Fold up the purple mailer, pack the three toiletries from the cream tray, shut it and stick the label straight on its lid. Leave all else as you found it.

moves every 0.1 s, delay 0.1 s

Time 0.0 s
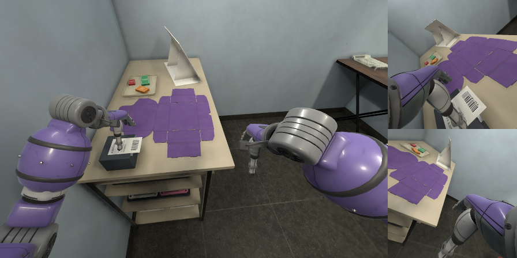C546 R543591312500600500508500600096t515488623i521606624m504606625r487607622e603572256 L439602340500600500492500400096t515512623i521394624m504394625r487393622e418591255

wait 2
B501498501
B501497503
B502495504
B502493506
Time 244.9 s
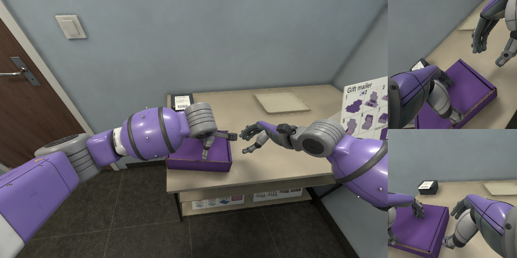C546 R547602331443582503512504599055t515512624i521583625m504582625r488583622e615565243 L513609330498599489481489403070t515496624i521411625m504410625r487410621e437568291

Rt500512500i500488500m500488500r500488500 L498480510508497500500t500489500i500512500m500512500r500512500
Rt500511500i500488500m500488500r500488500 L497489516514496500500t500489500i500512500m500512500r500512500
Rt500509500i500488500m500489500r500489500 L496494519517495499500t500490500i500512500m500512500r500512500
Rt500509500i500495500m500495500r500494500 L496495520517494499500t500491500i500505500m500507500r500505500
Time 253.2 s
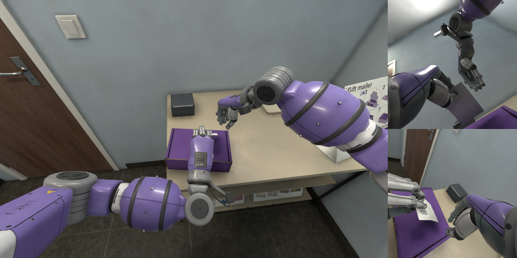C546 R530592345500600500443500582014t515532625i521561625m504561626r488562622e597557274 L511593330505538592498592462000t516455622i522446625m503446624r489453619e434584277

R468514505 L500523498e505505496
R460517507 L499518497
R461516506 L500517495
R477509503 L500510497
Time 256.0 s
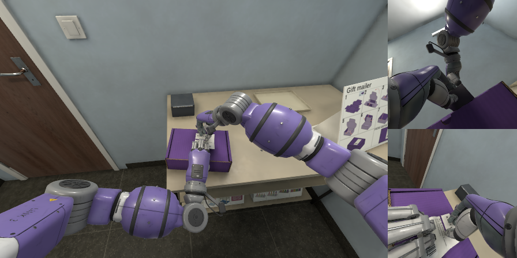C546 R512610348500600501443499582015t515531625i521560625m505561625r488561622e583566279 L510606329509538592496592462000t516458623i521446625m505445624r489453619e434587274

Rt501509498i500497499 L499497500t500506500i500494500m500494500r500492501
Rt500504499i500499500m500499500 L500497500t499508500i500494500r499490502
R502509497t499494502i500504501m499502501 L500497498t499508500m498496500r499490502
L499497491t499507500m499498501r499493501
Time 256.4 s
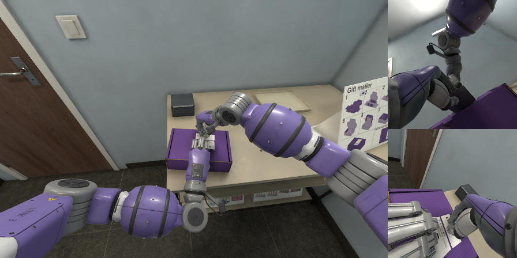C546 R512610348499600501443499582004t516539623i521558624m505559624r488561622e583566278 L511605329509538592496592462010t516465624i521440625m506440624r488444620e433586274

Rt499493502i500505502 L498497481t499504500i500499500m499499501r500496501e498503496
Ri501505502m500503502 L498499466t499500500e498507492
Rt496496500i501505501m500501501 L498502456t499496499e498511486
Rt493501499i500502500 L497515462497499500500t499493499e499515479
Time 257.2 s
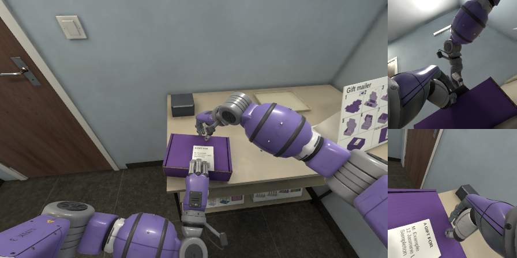C546 R512610347499600501443499582018t516529625i521562625m504562626r488561622e583566279 L508613311507542591498591458000t517448617i521437625m504437625r488437622e433594264

Rt500512497i500494499 Lt496538514i499508499
R500501502500500500500t500509498i500495499 L500501503500500500500t495549517i499512498m500511497r500510498
L500500503t495557516i499515497m500513496r500512497
R501501501 Lt495561513i499513497m500512496r501511496
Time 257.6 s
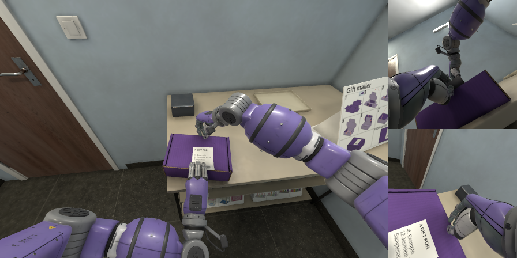C546 R512610347499600501443498582005t516540622i521560625m504559625r488561622e583566279 L508616310506543590500590457000t518439612i521431627m504431627r487430623e434595262

R501501501t500501500 Lt496558510m500509497r501508497
Lt497556509i499507498m500507497r501507497
Rt499492502i500505501m500502500 L499512501t497556508
L499506501m501505497r500506498
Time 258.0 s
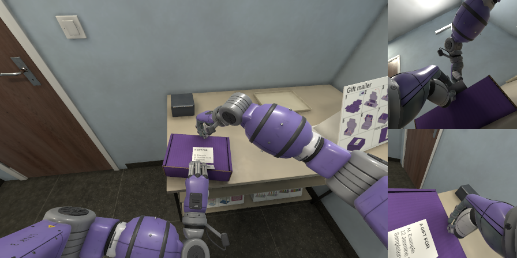C546 R512610347499600501443498582002t516541622i521557624m504559625r488561622e583566279 L509613311506541591501591459000t518448617i521439625m504439625r488437621e433595262

Ri500507502 L500501502498500503500t498555508
Rt500494501 L501498504501500504500i500502499m501502499r500503499
Rt500495501 L501497505502500505500i501498500m500498501r500499501
Ri500504501 Li501495501m500495502r500495502
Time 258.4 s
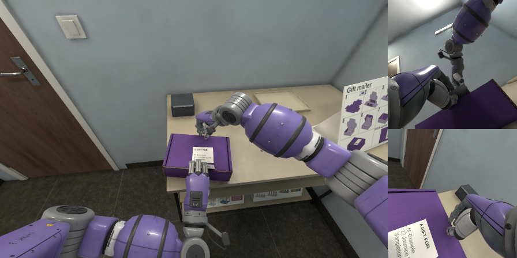C546 R512610347499600501443498582013t515533624i521561625m504561625r488561622e583566279 L509610311506540591500591459002t517460623i520444624m505443623r488443619e433594263

L500507504500500502500i501495502r500495502
Lt500536500i500496501
Lt499535500r500498500
Lt499534500m500499501
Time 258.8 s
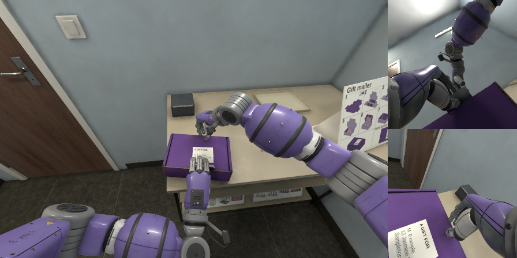C546 R512610347499600501443498582015t515531625i521562626m504561625r488561622e583566279 L509608312505538592498592462015t516468625i521438625m504438625r488438622e433594263

Ri500502501 Lt499513501i500504500m500503500r500504500
L500509502t499504500m500504500
Rt501500500 Lt499503500i500504500m500505500r500505500
L500504502t499505501i500505500m499504500r500505500
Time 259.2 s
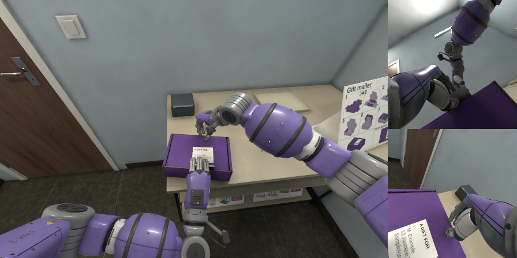C546 R512609347499600501443498582016t515531625i521562626m504561625r488561622e583566279 L509608312505539592497592461010t516465623i521440625m504440625r488440622e433594263

Rt500501500 Lm499504500r500505500
Ri500502500 L500502502i500505500m500505500r500505500
Li500505500m500505500r500505500
Rt500501500 Lt499503501i500501500m501500500r500504500
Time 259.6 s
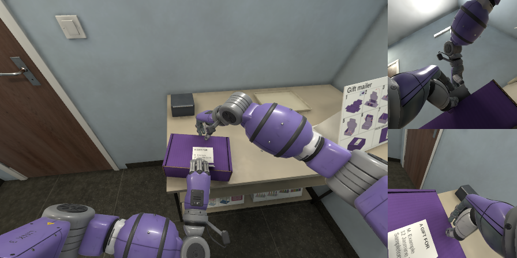C546 R512609347499600501443498582015t515531625i521562626m504561625r488561622e583566278 L509609312505539592497592461003t516464623i521445625m504446625r488446622e433594263

L500503502t500497499i500503498m500500499
Lt500496499r500502499
Lt500494499i500505498m500502499r500503499
Ri501500500 Lt500494499
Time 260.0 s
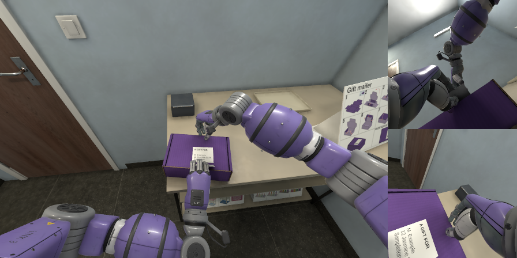C546 R512610347499600501443499582015t515532625i521563626m504561625r488561622e583566278 L509609312505539592497592461000t516462622i521448624m504447624r487448622e433594263

Ri500499500 Lt500493498i499505498m500502499
Lt500492497i499506498m500502499r501504498
L500500502t501491497m500503499r501504498
L500497502t501490497i499506498e501497504
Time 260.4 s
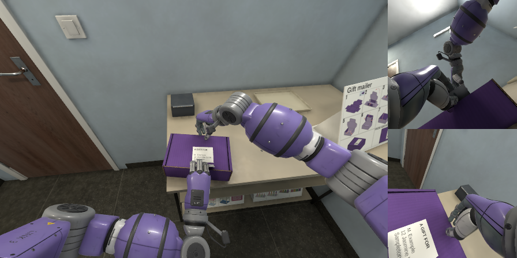C546 R512610347499600501443498582015t515532625i521562626m504561625r488561622e583566278 L509609312505540592496592461000t516461623i521449624m504448624r487449622e433594263

Ri500499500 L500494502t501489496i499507497
Rt499500499 L500494502t501488496i499508497m500504499
L500495502t501487495i500509496m500505498
Lt501486495i500510496
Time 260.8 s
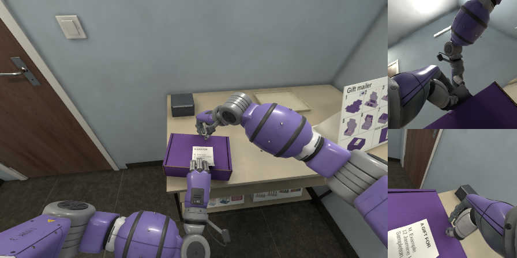C546 R512610347499600501443498582014t515532624i521562626m504561625r488561622e583566278 L509607312504540592497592461000t515460623i520449625m504449624r488453620e433593264

Lt501485495
Rt500500501 Lm501505498
hold
R500499500i500499499
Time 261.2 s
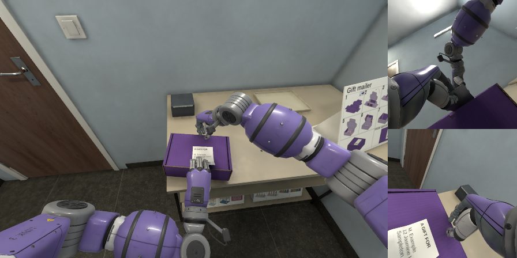C546 R512610347499600501443498582014t514532624i521562626m504561625r488561622e583566278 L509606312504540592496592461000t516460623i521449625m503449625r488453620e433593265

R500491500t501500500
R500481495499500500500 L500500503
R500476483499502499500 L500500505501501499500
R500478477499503499500i500501501 L501500507501502499500
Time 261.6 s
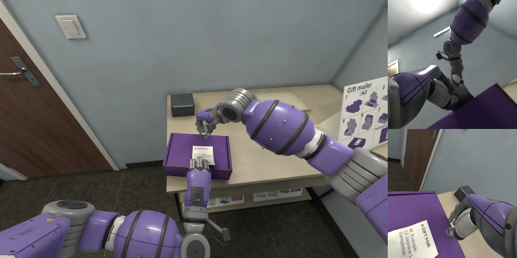C546 R512606346499600501443499582013t515532625i521561625m504561625r488561622e584564279 L509606313504540592496592461000t516460623i521449625m504449625r488453620e433593265

R500488486 L501499508501502499500
L500499508
hold
hold
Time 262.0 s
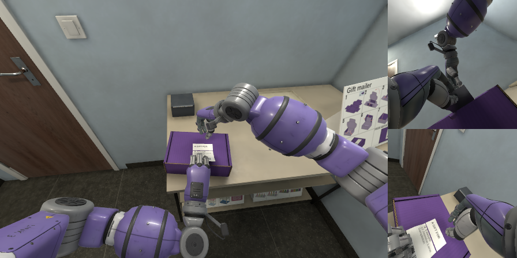C546 R512600340500600500445500584014t515532624i521562626m504561625r488561622e587563278 L509606316507538592497592462000t516460623i521449625m504449625r488453620e432592266

Lm501506497
hold
R504502497
R517505488499499500500
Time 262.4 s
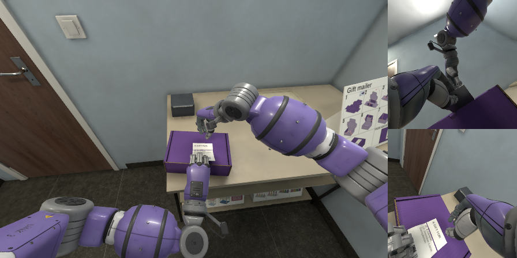C546 R512600340500600500445500584014t515532624i521562626m504561625r488561622e587563278 L509606316507538592497592462000t516460623i521449625m505449625r488453620e432592266

R528508481
R532510478500499500500
R528512481
R517516489500499500500e516500484
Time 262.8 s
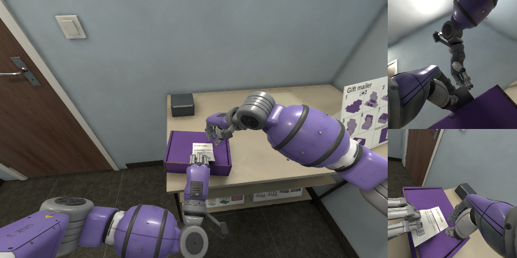C546 R522603333500600499444500583014t515532624i521562626m504561625r488561622e596564270 L509606316507538592497592462000t516460623i521449625m505449625r488453620e432592266

R508518495
R503518498
R500514499 L501498502498500500500
L502491507492499500500
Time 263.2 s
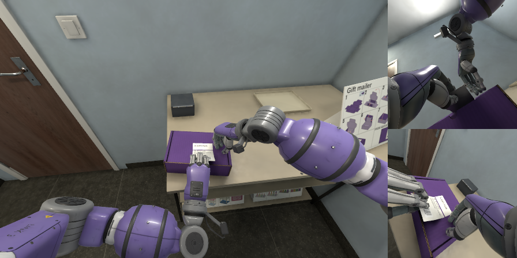C546 R527610330500600500444500583014t515532624i521562626m504561625r488561622e601565265 L509606316507538592497592462000t516460623i521449625m505449625r488453620e432592266

L502486511488499501500t502485494m500506496
L502486509489499501500
R501505499499500499500 L501488505492499500500e499495508
L500489503494500500500
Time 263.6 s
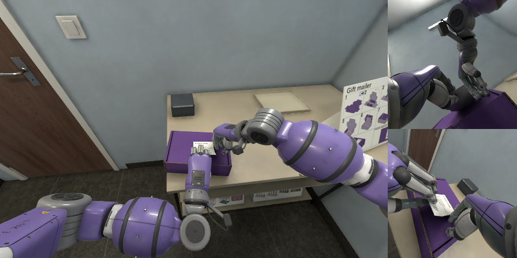C546 R527611331499600500443500582013t515532624i521560625m504561625r488561622e600566265 L510602319505550586497586450000t516460623i521449625m505450624r488453620e431590268

Ri500502501 L500491503496500500500
L500495501498500500500
Rt499500500i501503501
L500500501
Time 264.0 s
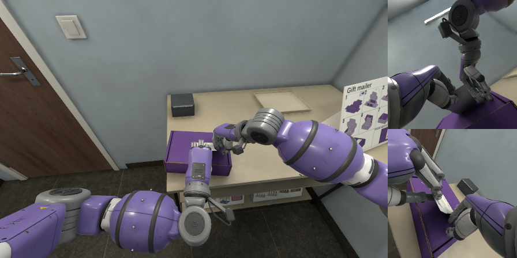C546 R527610330500600500443500582013t515532624i521560625m504561625r488561622e601566265 L510598320505556583497583444000t516460623i521449625m505450624r488453620e431589270

hold
R500500499i500503500 L501499502502500500500
R500489499 L501497504508502500500
R499478503t501500500i500502500 L500497508512503499500
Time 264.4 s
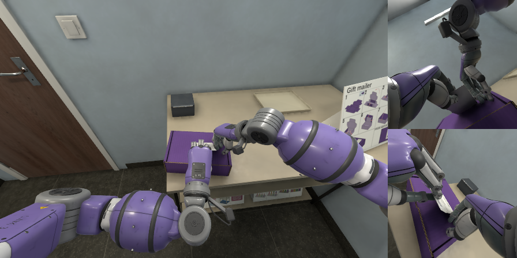C546 R527610330500600499444501583014t514532624i521562625m504561625r488561622e601565265 L510598321506554584497584446000t516460623i521449625m505450624r488453620e430588270

R498472511i500499500 L499501514513502499500
R492474518 L500506517511501499500
R483482523 L501510512506501499500
R473492525 L500511506
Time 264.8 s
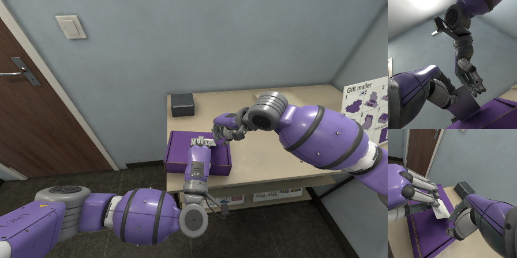C546 R526600334500600499444501583014t515532624i521562625m504561625r488561622e599562270 L510598326508539592496592461000t516460623i521449625m505450624r488453620e431588271

R466499525
R469501521 L500502500500500500500
R482501511
hold
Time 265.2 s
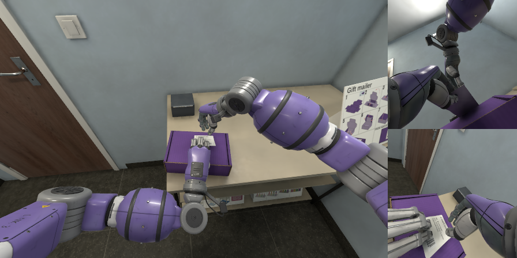C546 R512598345500600499443501582014t515532624i521562625m504561625r488561622e584561280 L510601327509538592497593462000t516460623i521449625m505450624r488453620e432588271

R501500500
hold
R500502499 L499502500
R500504497 L499505500500501500500e498497502
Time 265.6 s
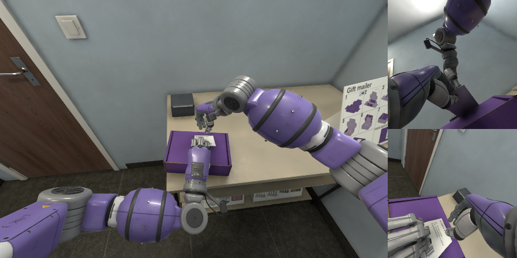C546 R512598345500600499443501582014t515532624i521562625m504561625r488561622e584562280 L510601327509538592497593462000t516460623i521449625m505450624r488453620e431588271

R500505496 L499508499500502500500
L499509498
L499510496
L500510496t503485493i499509496
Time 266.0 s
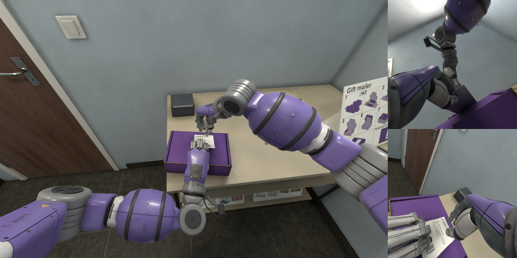C546 R512600344500600499444501583014t515532624i521562625m504561625r488561622e584563280 L510604327511538592496593462000t516460623i521449625m505450624r488453620e431588271

L500509496
L500505498
hold
hold
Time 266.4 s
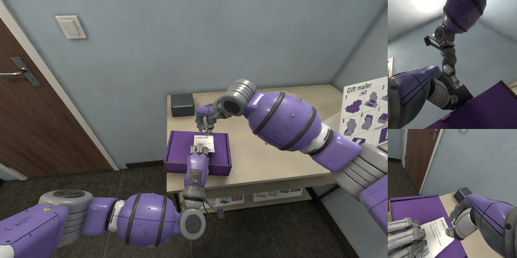C546 R512600344500600499444501583014t515532624i521562625m504561625r488561622e584562280 L510607326511538592496593463000t516460623i521449625m505450624r488453620e431589269

R500514498 L499500499500501500500
R500526497e501509495 L499500498500502500500
R500524498 L499500499500502500500
R500515499
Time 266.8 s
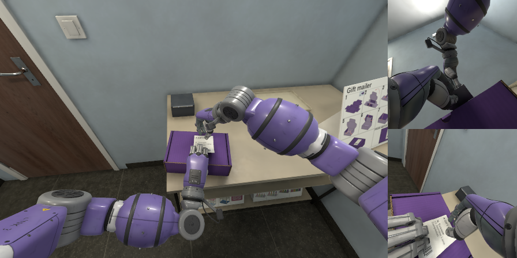C546 R512606343500600499443501582014t515532624i521562625m504561625r488561622e585564278 L510607325512538592496593462000t516460622i521449625m505450624r488453620e431589269

R500512499
R500511500
R500508500t500499500
Rm500501501
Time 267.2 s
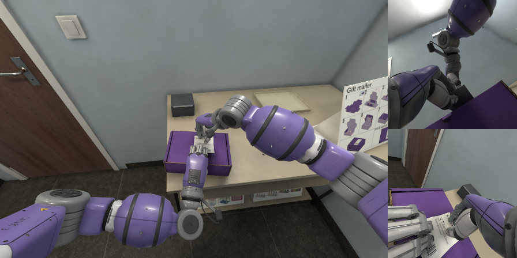C546 R511610343500600500443500582013t515533624i521561625m504561625r488561622e584566277 L510607325513538592495593463000t517460623i521449625m505449624r488453620e430589269

hold
hold
Lt501492498i499504499m500503499
Ri500502501m501502501 L500498501t500499500i500501500m500501500
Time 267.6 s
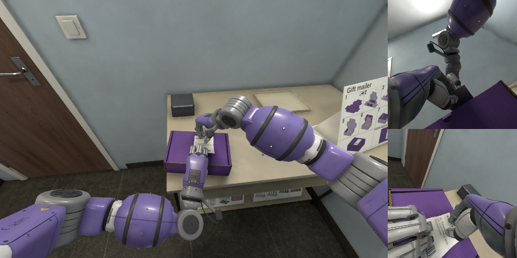C546 R511610344500600500443500582013t515532624i521560625m504560625r488561622e584566278 L510607325513538592495593463000t516460623i521449625m505449624r488453620e430589269

Lt500501500i500499500m500499500r500499500
Ri500503501 L500498502t500502499i500498499m500498499r500498500
Lt500502499i500497499m500497499r500497500
Rm500503502 L500499501t500503500i500497500m500497500r500496500
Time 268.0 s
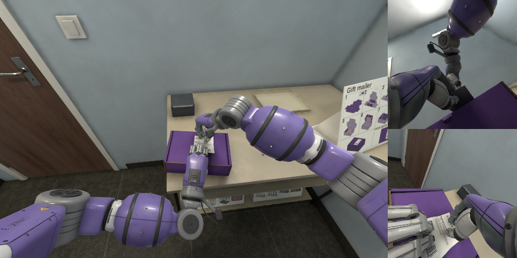C546 R511610344500600500443500582013t515532624i521560625m505560625r488561622e584566277 L510606325513538592495593463000t516461623i521448625m505448624r488452620e430589270

Ri500504502 L500499501t499508501i500491501m500491501r500491500
Rt500501501m499503502 L500498501t499510502i500491501m500491501r500491500
Lt499511502m499493501r500490501
R501508499i500505501 Lt499508501r500493501
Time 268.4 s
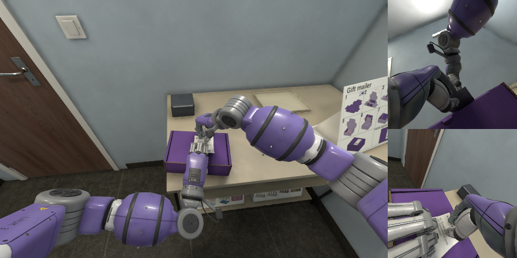C546 R511610344500600500443499582013t515532624i521560625m504561625r488561622e584567278 L510606326513538592495593463014t516469623i521440625m505440625r488444620e430589270

Rt500500499 Lt498505500
Ri500505501m500503501 Lt498503500r500498501
Ri500505501 Lt498501500
Lt498499500
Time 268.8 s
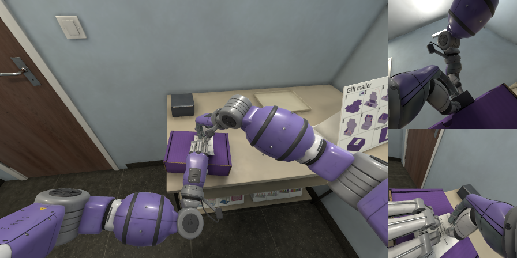C546 R511610344500600500443500582013t515533624i521560625m504561625r488561622e584566278 L510605326513538592495593463024t516476624i521437625m504437625r488437621e430589270

Rm500504502 Lt498498500
Ri500506502 L499501501t498498500
Lt498498500
Lt498498500
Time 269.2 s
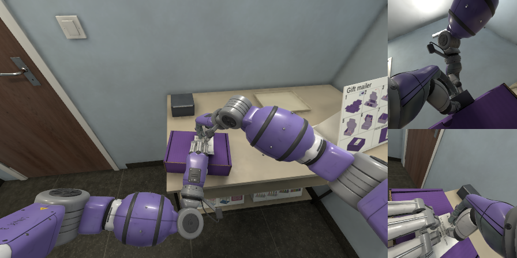C546 R511610344500600500443499582013t515533624i521560625m504561625r488561622e584567278 L510605326513538592495593463023t515475625i521437625m504437625r488436622e430589270

Ri500507501 Lt498498500
hold
L500500500t499498500
L500500496t499499500
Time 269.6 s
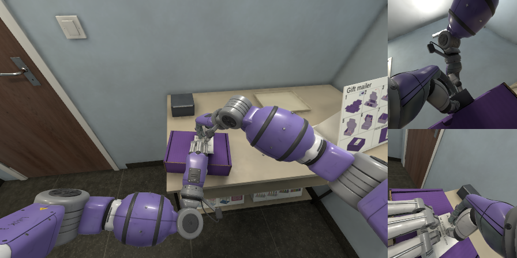C546 R511610344500600500443499582013t515533624i521561625m504561625r488561622e584567277 L509606326513538592495593463020t514473625i521437625m504437625r488436622e430589270

Ri501506502 L499500493
Rm499505502 L499500493
L500500495t501499500
R501508499 Lt501498500
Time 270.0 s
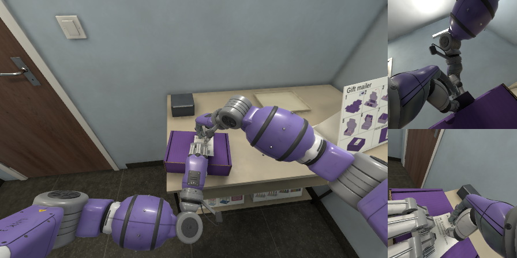C546 R511610344500600501443499582014t515533624i521561625m504561625r488561622e584567277 L509605323513538592495593463020t514472625i521437625m504437625r488436622e429589269

Rm500504502
L500500501t501499500
hold
Ri500506502
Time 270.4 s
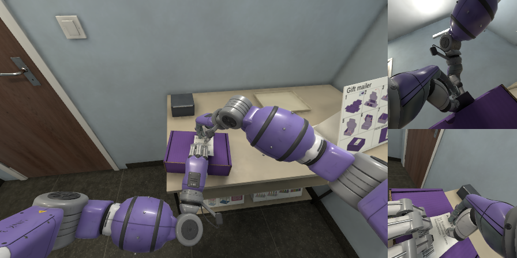C546 R511610344500600501443499582014t515533624i521561625m504562625r488561622e584567277 L509605322513538592495593463018t514470625i521437625m504437625r488436622e429589268

L500500497
L499500492e500500500
L498501486
Rm500503502 L497502480
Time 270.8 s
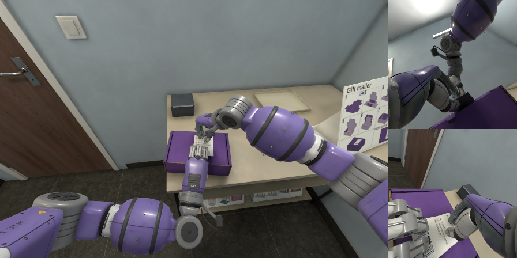C546 R511610344499600501443499582014t515533624i521561626m504562625r488561622e584567277 L509605320513538592495593463018t515470625i521437625m504437625r488436622e429589268

L497502475
L497502473
L497501481
L499501493
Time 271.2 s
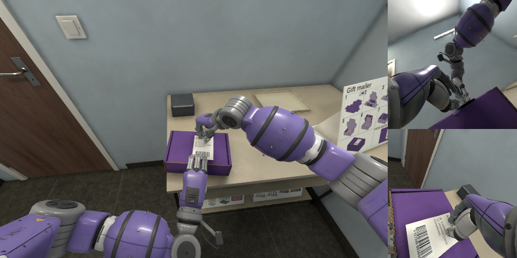C546 R511610344499600501443499582014t515533624i521561626m504562625r488561622e584567277 L508606310513538592495593463018t515470625i521437625m504437625r488436622e428592264

hold
Ri500507501
hold
L499513500498498500500e504502499
